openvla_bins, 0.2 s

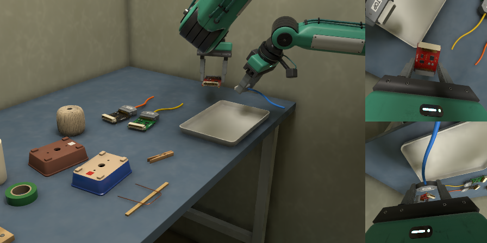R 192 -106 1214, -41 65 65, -64 30 -71, 54. L 101 -144 1332, -6 98 19, -98 -9 16, 59. Camera 493, 2 -91 -41

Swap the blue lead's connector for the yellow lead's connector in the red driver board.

128 128 128 128 128 128 102 124 127 143 126 183 155 114
